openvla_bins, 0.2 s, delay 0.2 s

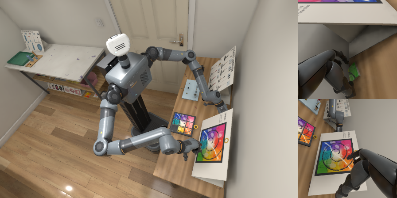R 250 295 803, 43 74 51, 81 -57 13, 71, tips 17 -13 122, 29 105 124, 6 44 75, -13 40 67. L 598 148 1119, 62 45 65, -16 -73 66, 36, tips 17 -10 114, 27 -82 115, 6 -44 75, -13 -41 66. Base. Camera 1120, -19 -56 -81

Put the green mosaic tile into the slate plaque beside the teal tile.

128 128 128 128 128 128 188 128 128 128 128 128 128 128 128 128 128 128 128 129 130 131 128 128 128 96 128 128 128 128 128 128 128 128 128 128 128 128 128 128 128
